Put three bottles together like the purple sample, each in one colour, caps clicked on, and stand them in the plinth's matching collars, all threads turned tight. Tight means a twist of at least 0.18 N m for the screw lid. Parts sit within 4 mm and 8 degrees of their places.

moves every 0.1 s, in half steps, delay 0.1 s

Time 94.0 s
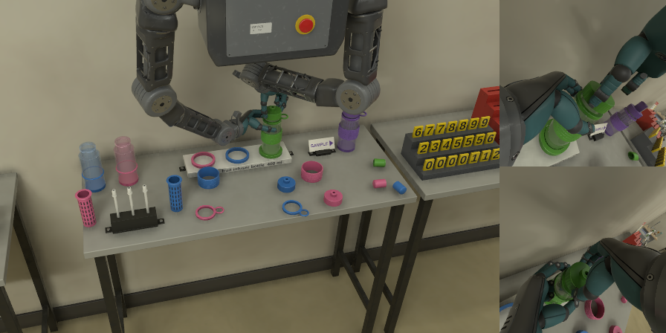C538 R521750653503600498573499568053t515512624i524580625m506580625r490543555e578690585 L522763653594530513513500401060t515491625i524416625m506415626r490457556e438689574

R498502500500540500500
R499500498500520500500
hold
hold
R500500500500500500500
hold
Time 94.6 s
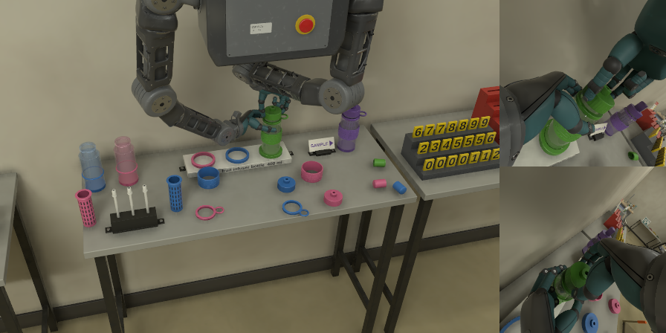C538 R521750653503600498589498546053t515512624i524580625m506580625r490543555e567690584 L522763653594530513513500401060t515491625i524416625m506416625r490457556e437689574

Rt501509500i500496500m500496499
Rt500501500i500501500m500499500
Rt500498500i500502500m500502500 Lt504459490m499521495
Rt500496500i500504500m500504500
R500502500500494500500t500492500i500508500m500509500r500499503
R500502500500484500500m500508500r500499505e521502507
R500500500500464500500t500496500m500505500r500499506
R500498502500436500500r500499506
R500500500500416500500t500501500r500499505
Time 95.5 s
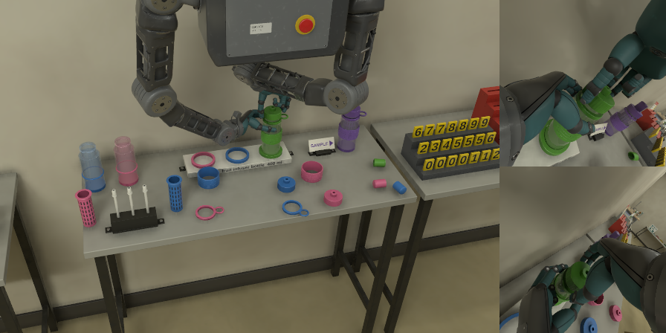C538 R521750653504600498577498563072t515503624i524590625m506590625r490541561e576691585 L522763653594530513513500401060t515491625i524416625m506416625r490457556e438689574

R500500500500406500500r500499504e613484524
R498500500500400502500
R500500500500398502500
R500500498500398502500e611454561
R500498500500398502500
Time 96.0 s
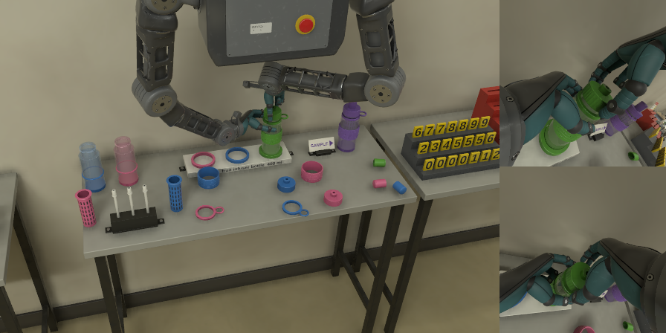C538 R521751653505600501507499600071t515504624i524590625m506590625r490540566e601685592 L522763653594530513514500401060t515491625i524416625m506416625r490457556e438689574

R500498502500400502500
R500500500500400502500e571434594
R500500500500402502500
R501498502498408501500
R501498502498416501500
